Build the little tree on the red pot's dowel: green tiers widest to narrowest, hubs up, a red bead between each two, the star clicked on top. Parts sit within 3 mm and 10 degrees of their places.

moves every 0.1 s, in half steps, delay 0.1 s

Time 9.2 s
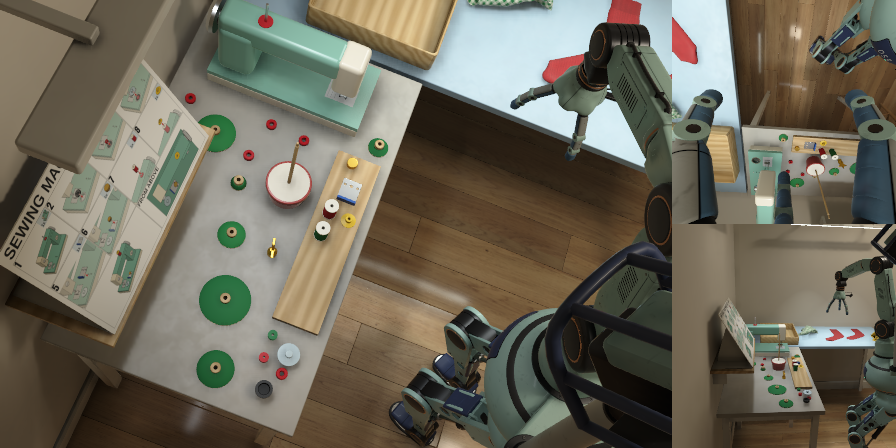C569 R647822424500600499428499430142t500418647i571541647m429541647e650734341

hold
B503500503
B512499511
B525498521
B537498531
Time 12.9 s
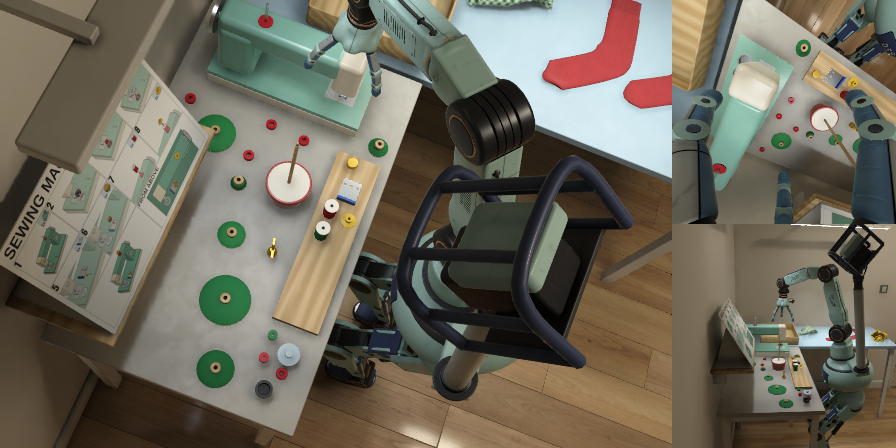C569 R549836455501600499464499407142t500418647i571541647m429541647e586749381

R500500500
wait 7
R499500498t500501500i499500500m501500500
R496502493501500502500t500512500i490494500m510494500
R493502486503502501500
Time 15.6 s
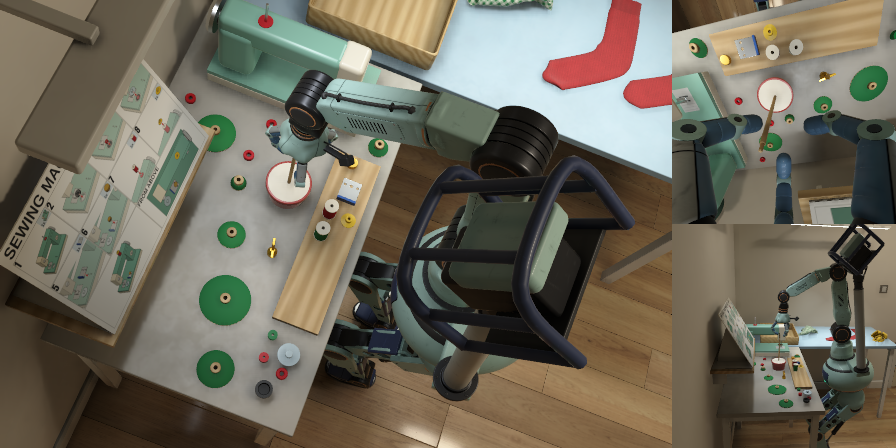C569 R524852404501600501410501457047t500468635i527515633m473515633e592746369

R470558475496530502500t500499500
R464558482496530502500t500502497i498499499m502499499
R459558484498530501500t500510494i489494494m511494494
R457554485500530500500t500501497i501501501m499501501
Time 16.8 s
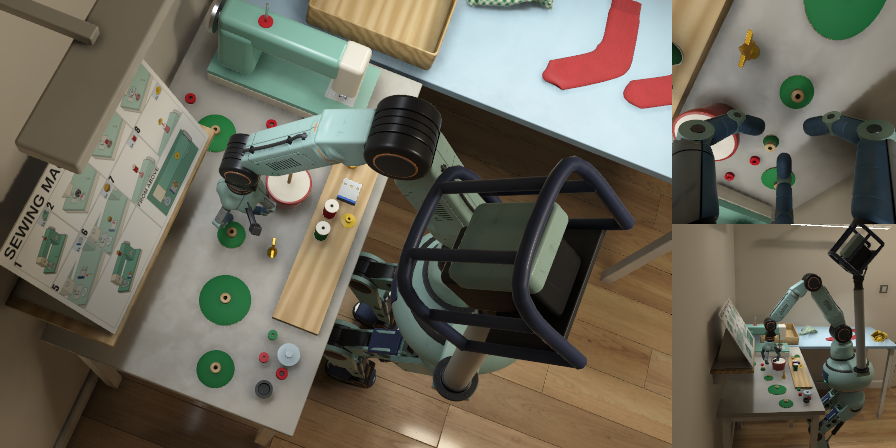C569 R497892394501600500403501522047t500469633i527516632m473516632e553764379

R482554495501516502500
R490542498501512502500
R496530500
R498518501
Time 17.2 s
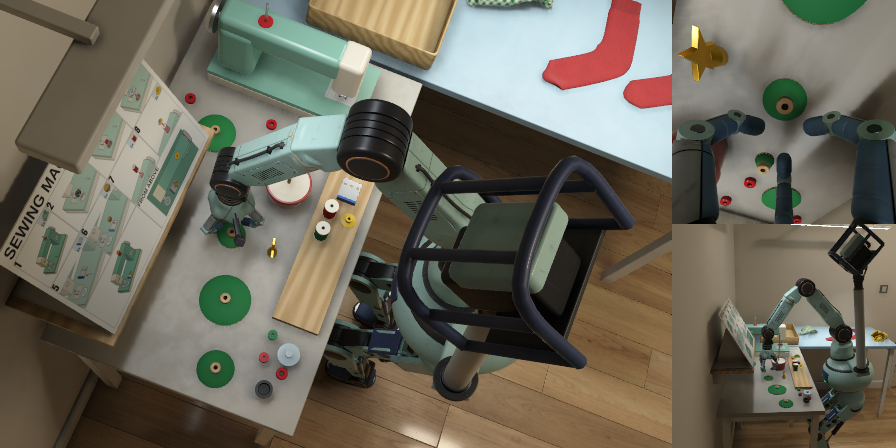C569 R494901393500600500405500531047t500469633i527516632m473516632e547769380

hold
hold
hold
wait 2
R501492497
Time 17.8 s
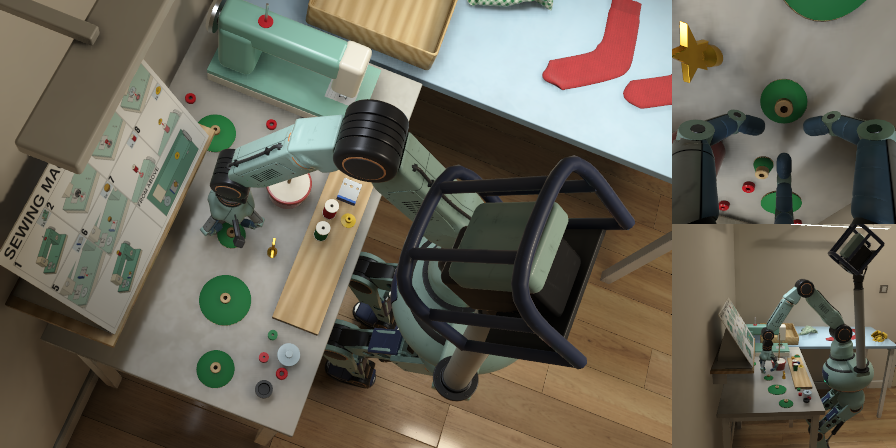C569 R494902393500600500405500531047t500469633i527516632m473516632e546770381

R500480491
R500466473500494500500
R499460452500488500500
R499462429500482500500
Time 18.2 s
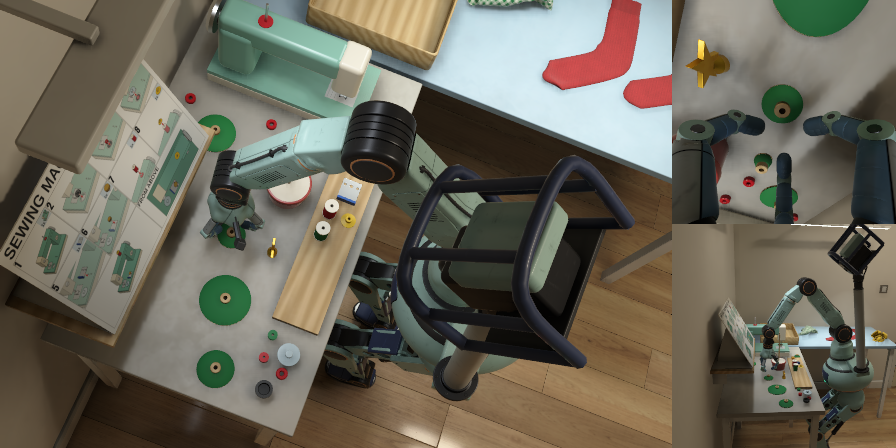C569 R494896388500600500404500527047t500469633i527516632m473516632e549766377

R499470411499478498500
R499484402499476498500
R498500401500476500500
R497514403498478501500
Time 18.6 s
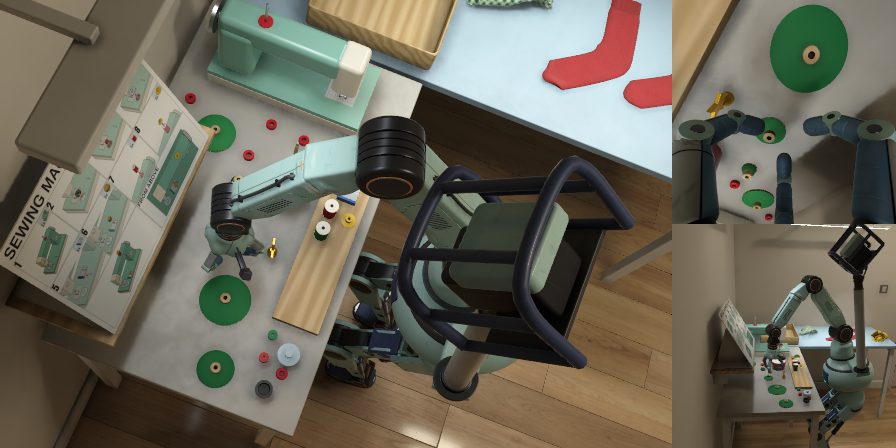C569 R494892370500600501401500512047t500469633i527516632m473516632e551764371

R497526412497480499500
R497534430497484499500
R498536450498490501500
R498530474
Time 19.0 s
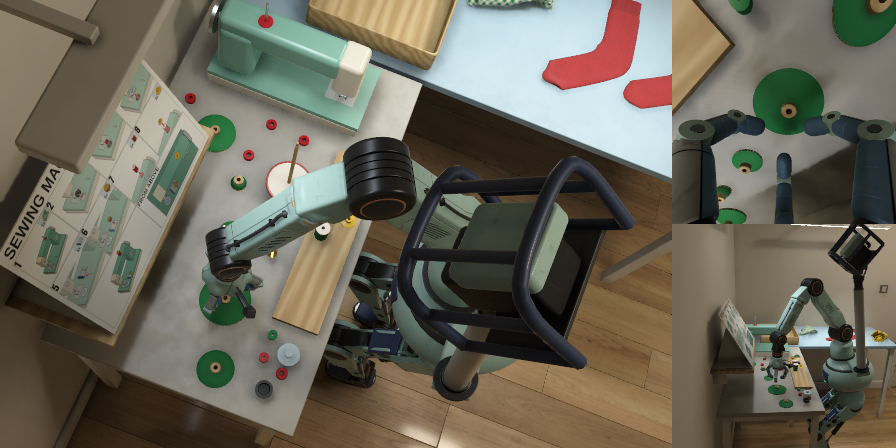C569 R493898353500600500400500498047t500469633i527516632m473516632e547766363

R499520489
R499510498500500500500
R500502500
hold
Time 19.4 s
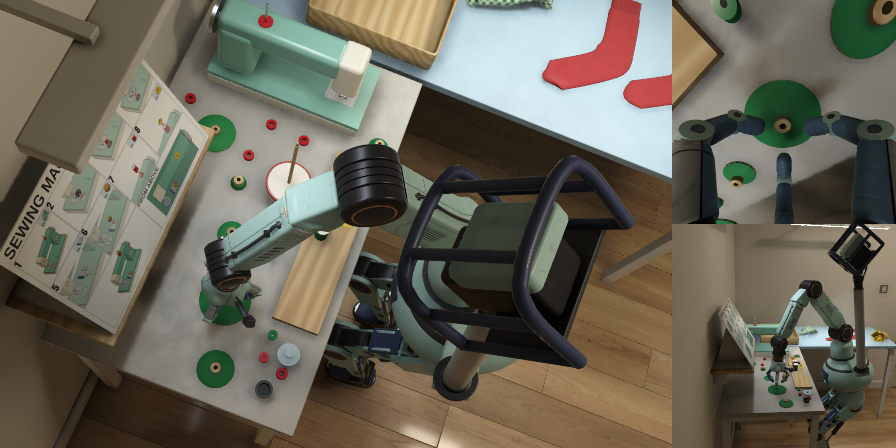C569 R493902350500600500400500497047t500469633i527516632m473516632e544769362

hold
hold
R499512503t500504500i496497500m504497500
R499522503
R499528503m504498500
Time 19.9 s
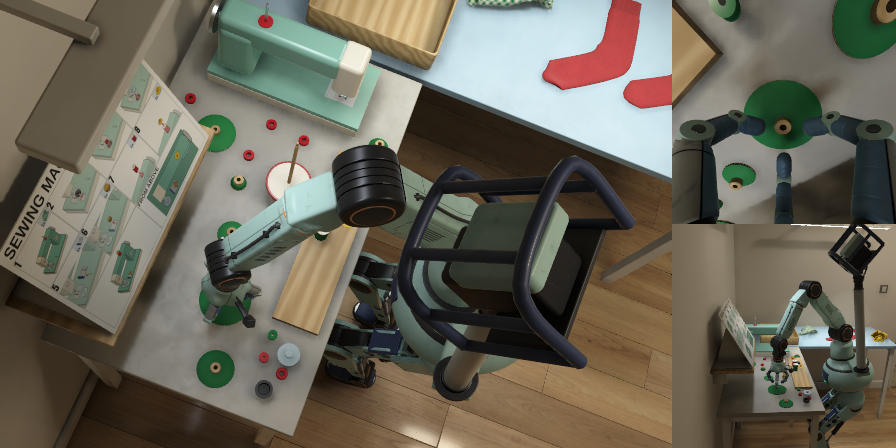C569 R493904351500600500400500497041t500472633i524514632m476514632e543770361

R498528501t500506500i496498500m504498500
R498522501i496498500m504498500
R500514500i496498500m504498500
Rt500503500i496498500m504498500
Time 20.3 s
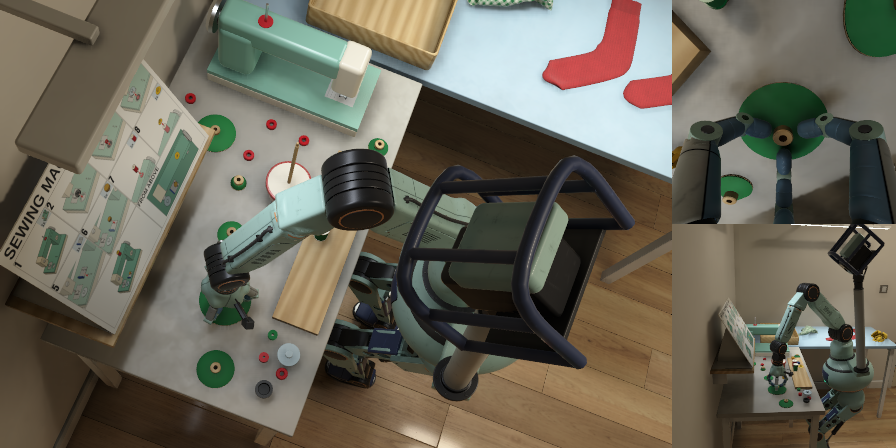C569 R493909351500600500400500498032t500477633i521512632m479512632e540773361

R500502500t500503500i496498500m504498500
Rt500503500i496498500m504497500
Rt500503500i496498500m504497500
Rt500503500i496498500m504497500
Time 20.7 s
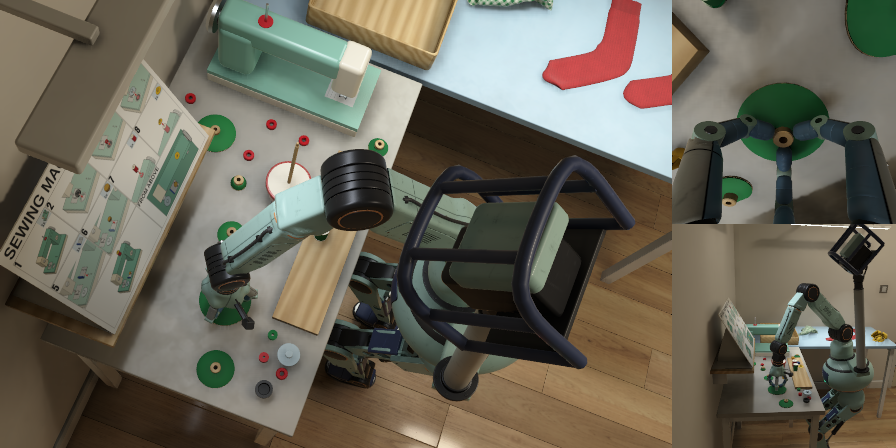C569 R493909351500600500400500497023t500480632i516510632m484509633e540773361

Rt500504500i496497500m504498500
Rt500498500i496497500m500501500
R500500500t500502498i497498497m504498497
R501492502t500505496i493496494m508496494
R501480506t500507496i492496494m510494494
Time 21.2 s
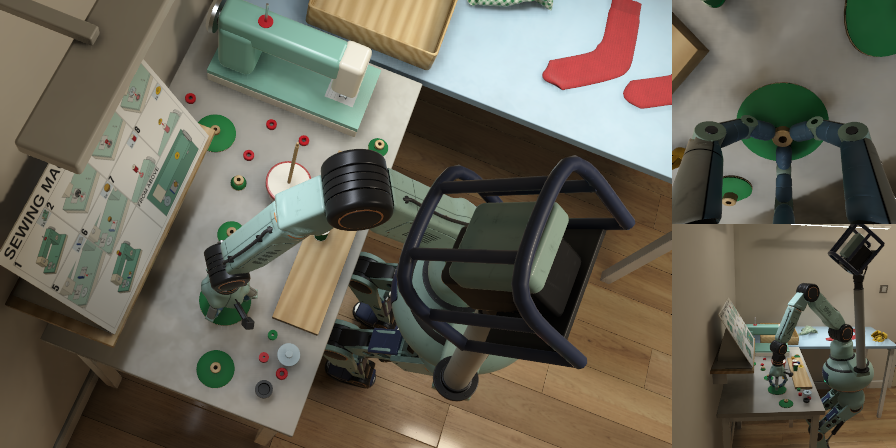C569 R493909351500600500400500497019t500481633i514508633m485508633e540773361

R503462519t500505497i494497496m507496496
R505448533
R509438551
R509432564
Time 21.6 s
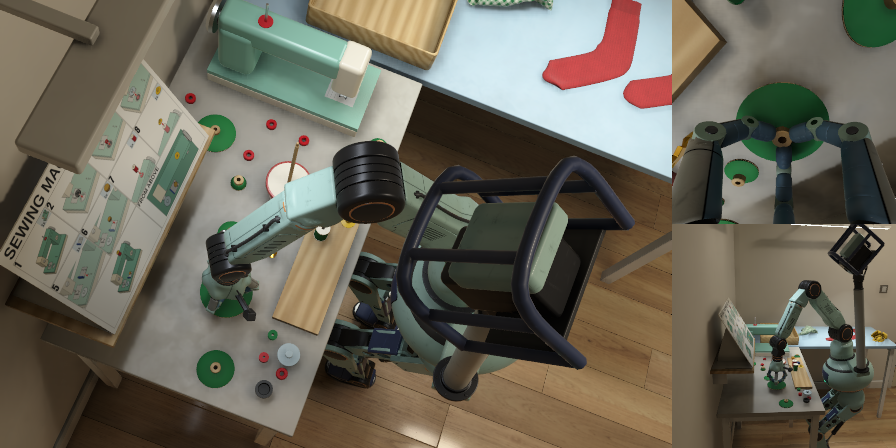C569 R493901355500600500400500497017t500482632i513508632m487507632e545768364

R510430571i494496496m507496496
R512430574t500506497i493496495m508495495
R512434574502498499500t500507496i492495494m509494494
R510436575i491495494
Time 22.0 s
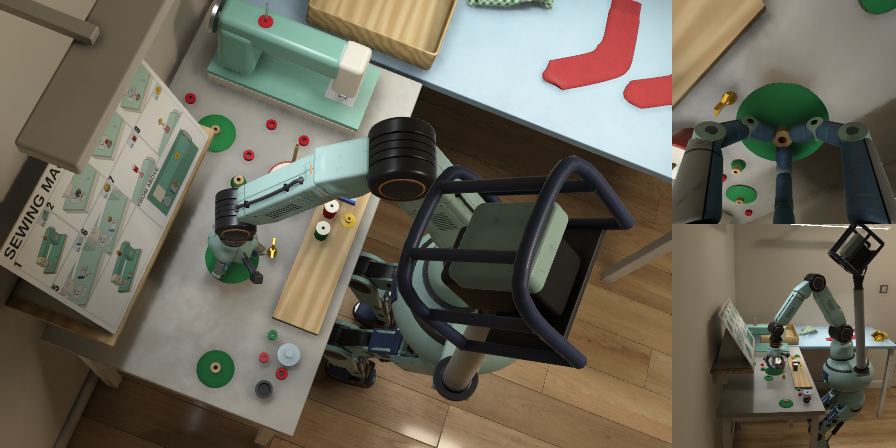C569 R496884372499600500400499497016t500482632i513507632m487507632e559759371

R511436577
R512434579
R514436578
R513436576
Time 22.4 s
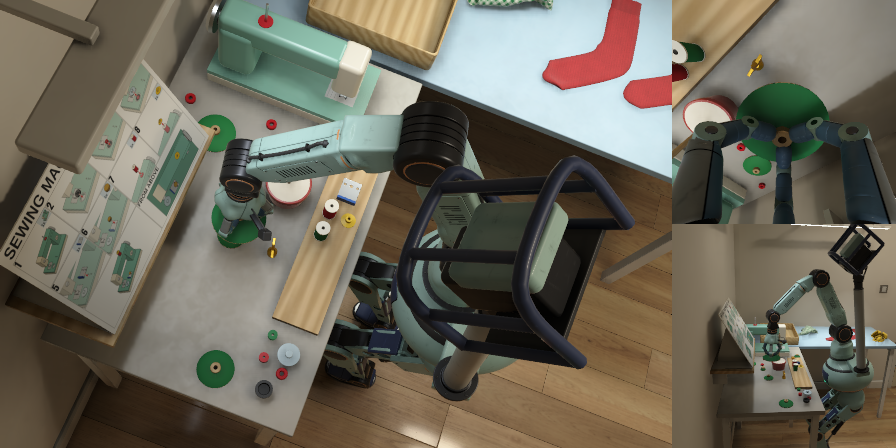C569 R498870389499600500400499496016t500482632i513507631m487507632e568754375

R515436577
R515436577502498499500
R520438577
R524440577
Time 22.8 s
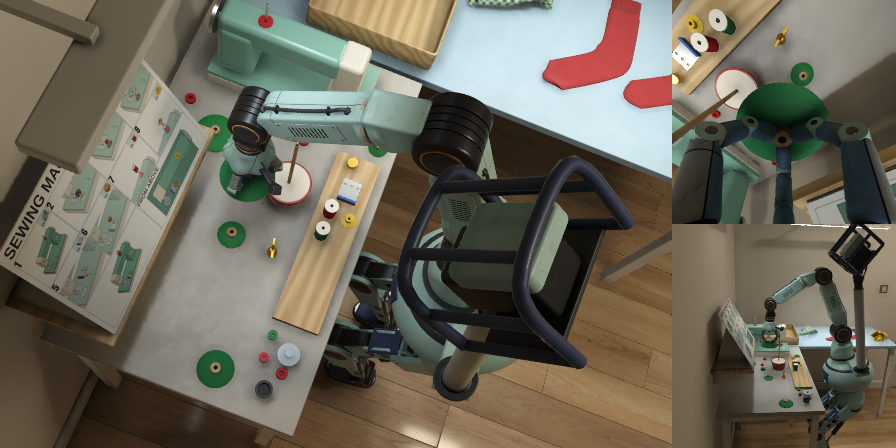C569 R501857404499600500400499496016t500482632i513508631m487507632e573752376

R531442576
R540446572
R548456561
R550470547
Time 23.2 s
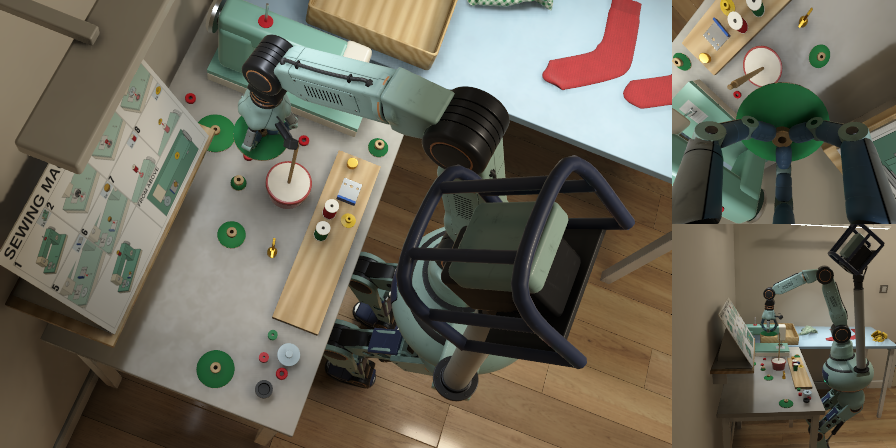C569 R509844422499600499400499496016t500482632i513508631m487507632e579750377

R539484530
R525492515501500497500
R512498507
hold
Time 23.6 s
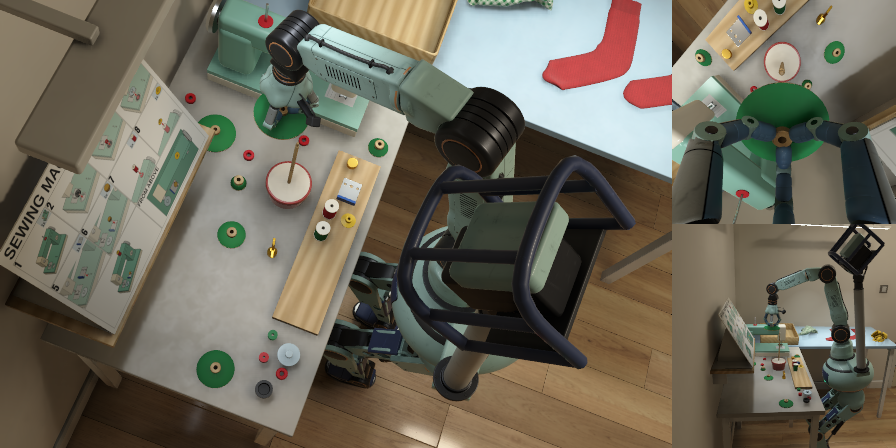C569 R517840428500600500400500496016t500482632i513508631m487507632e582749377

hold
Ri492494494m508493494
hold
hold
hold
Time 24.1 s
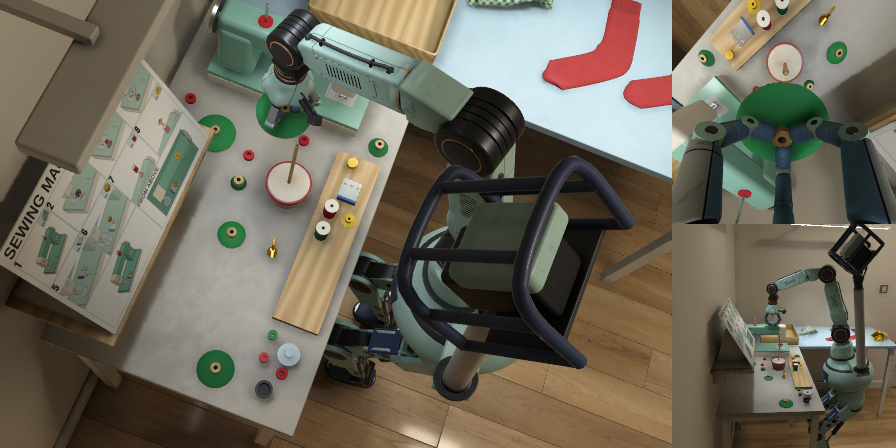C569 R517840428500600500400500496016t500482632i513507631m487507632e582750377

R506500490
R512500479
R522500463
R527502451
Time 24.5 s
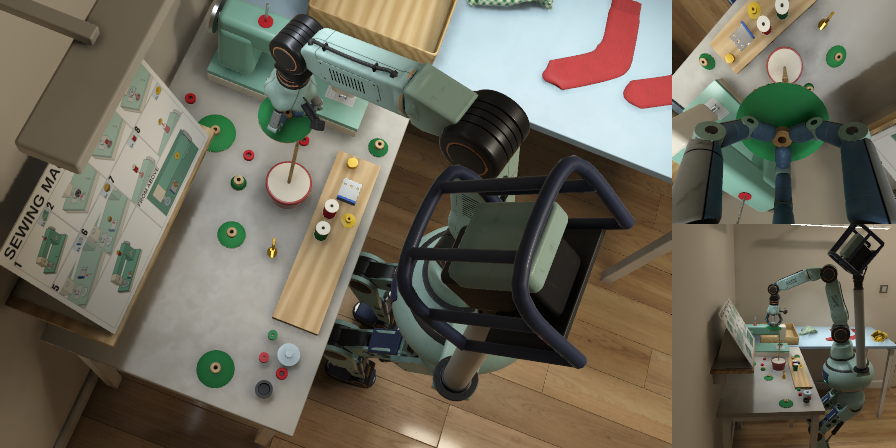C569 R518840425500600500400500496016t500482632i513507631m486507632e583749375

R526504449
R522506458
R515512475
R505518491
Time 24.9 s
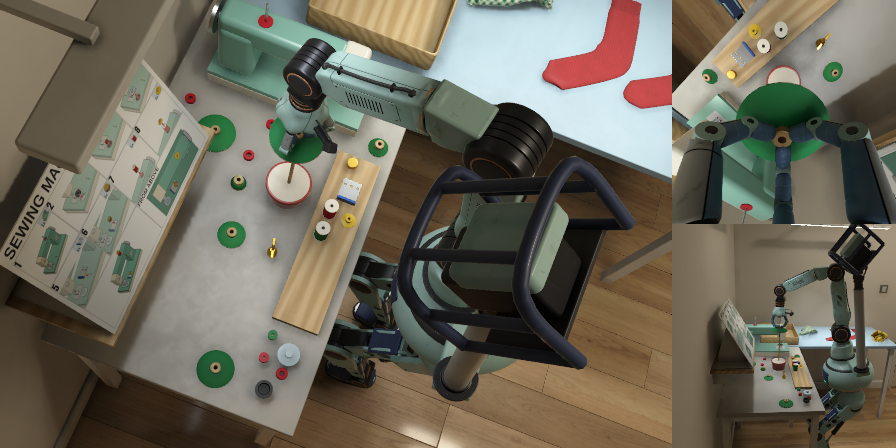C569 R524842415500600500400500496016t500482632i513507631m486507632e591747370

R499520498
R500520500
R500518500
R500520500
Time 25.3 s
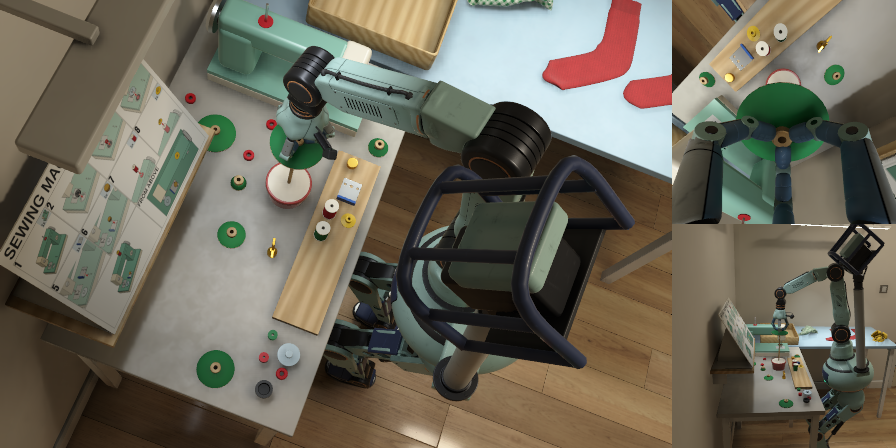C569 R524846414500600500400500496016t500482632i513507631m486507632e590747370

R500530500
R500542500
R500556500
R500568500
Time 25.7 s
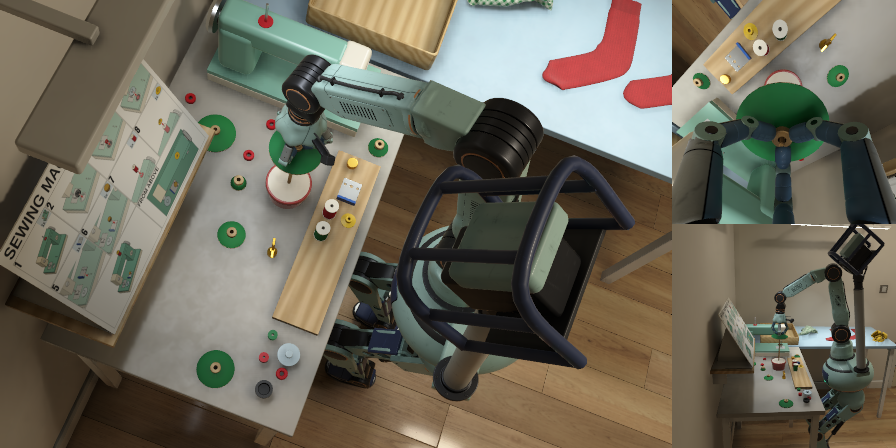C569 R524856414500600500400500496016t500482632i513507631m486507632e586748373

R498562501
R500550500t500508495
R502534499i493493494
R500520500
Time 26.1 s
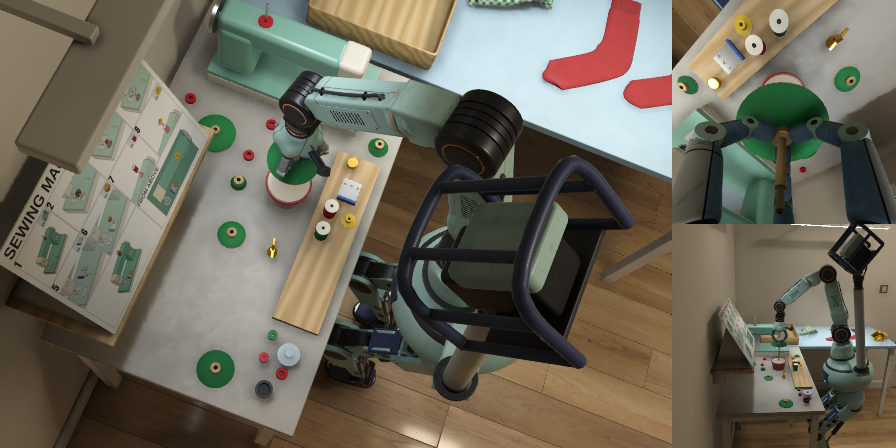C569 R524867414500600500400500496016t500482632i513507631m486507632e581750376

R500508500
R500502500
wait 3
Rt500504498i496497498m504497498
R500498500t500499500i499500500m501500500
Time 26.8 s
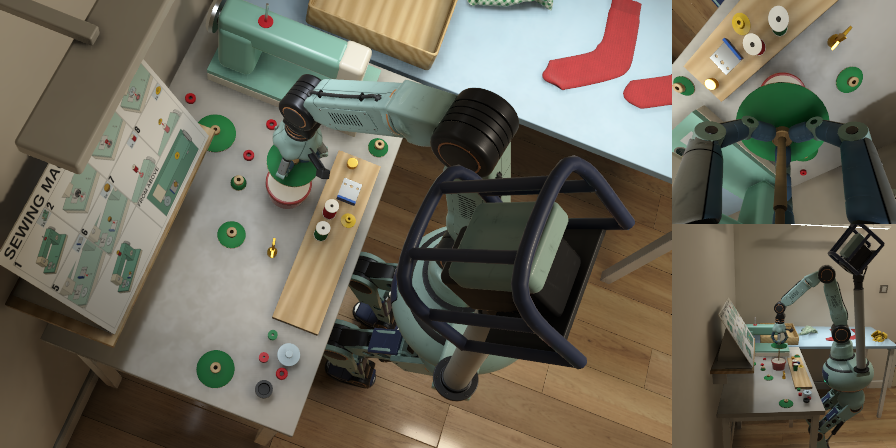C569 R524868414500600500400500496016t500482632i513507631m487506632e580750376

Rt500498500i502501500m498501500
R500496500t500496500i504502500m496502500
R500490500t500491501i509505499m491505499
R500478500t500493500i509505500m492506500
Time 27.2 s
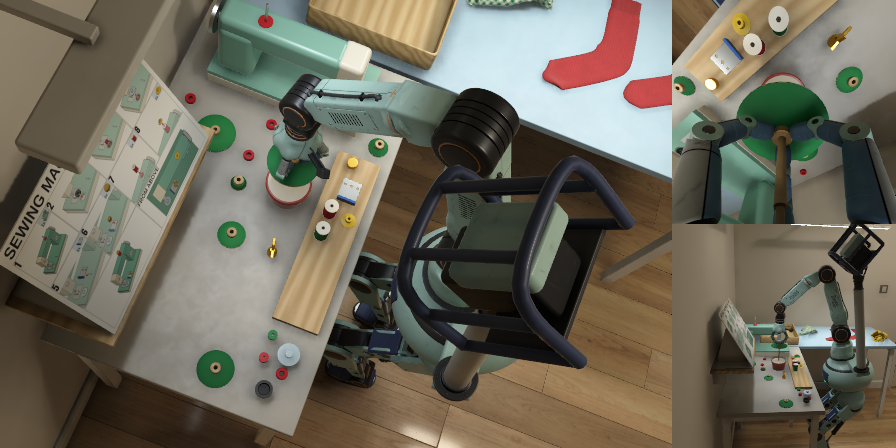C569 R524867414500600500400500496023t500478632i516508632m484508632e581750376

R500454500t500497500i506504500
R500432500i502502501m498502501
R501420502
R497416508
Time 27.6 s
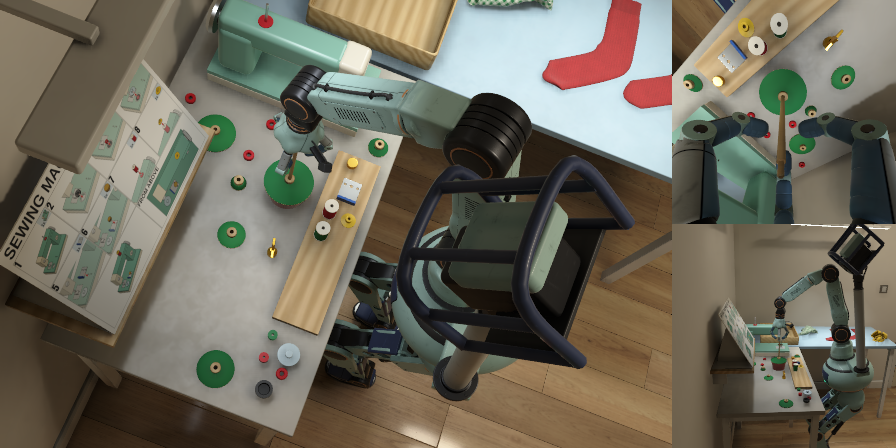C569 R524856414500600500400500496037t500473632i523513632m477513632e587748372

R488438526500502500500
R475470544500506500500
R459512553499506498500
R449548551500508500500
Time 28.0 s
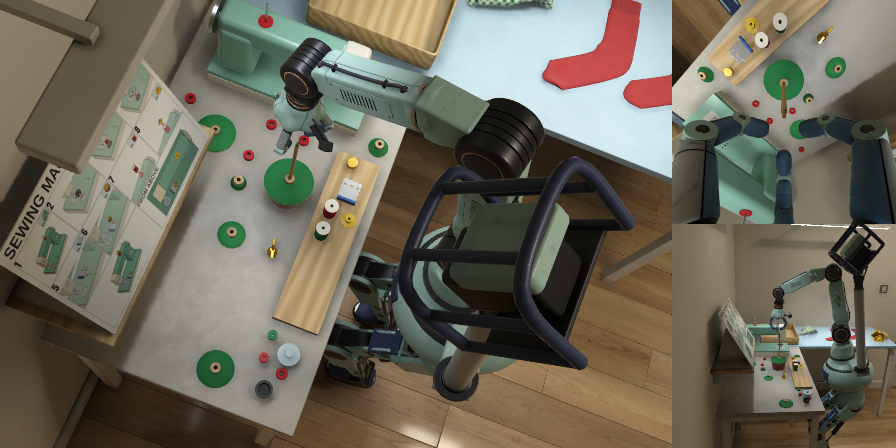C569 R521845420500600500400500498037t500474632i523513632m477513633e586748373

R445574538500508500500
R449588523501510502500
R457596512501510502500
R465600510501510502500
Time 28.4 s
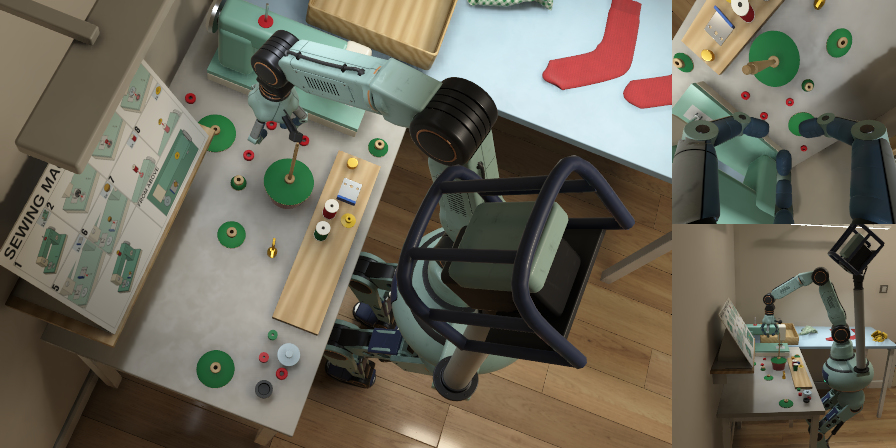C569 R509862428500600499400501505037t500474632i523513632m477513633e568756385

R473602513501510502500
R480604514501508502500
R486602516501506502500
R490598516501504502500
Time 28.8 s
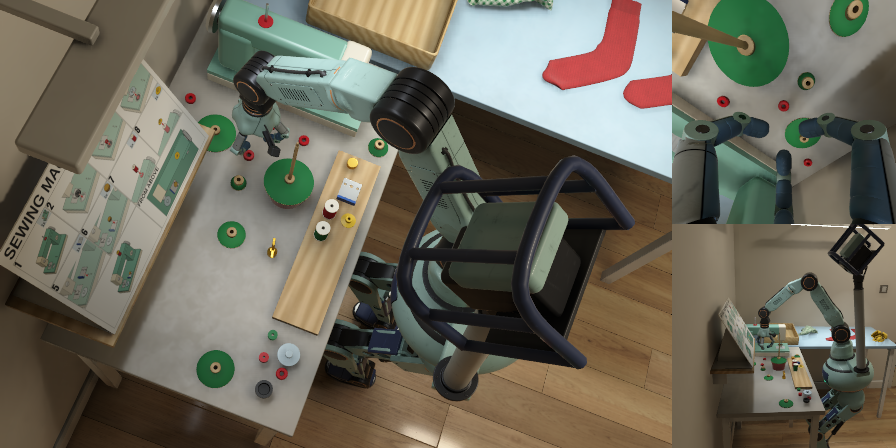C569 R504882431501600499401501511037t500474632i523513632m477513633e559764392

R495584512
R497568508501502502500
R498546505
R499528503
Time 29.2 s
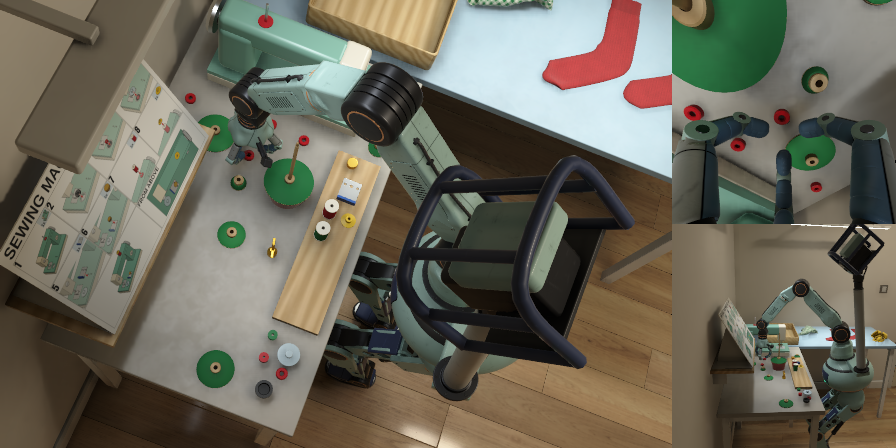C569 R503902434500600499401500514037t500474632i523513632m477513633e549775399

hold
R502504499
hold
hold
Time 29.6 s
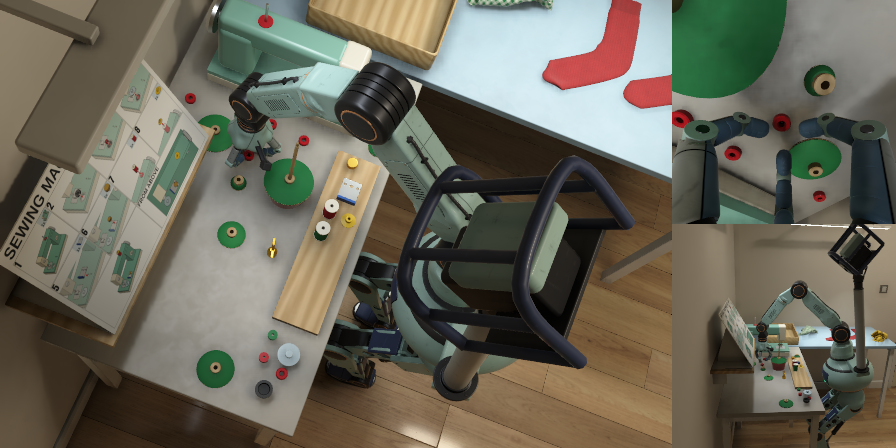C569 R502904434500600500401500514037t500474632i523513632m477513633e549775400

hold
R501508502
R501518502
R501528502
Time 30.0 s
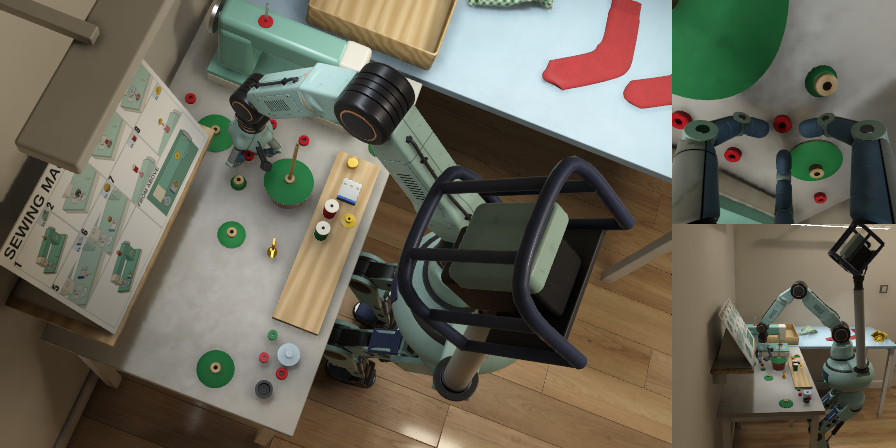C569 R503905434500600500401500514037t500474632i523513632m477513633e548776400

R501530502
R501524502
R501514502
hold
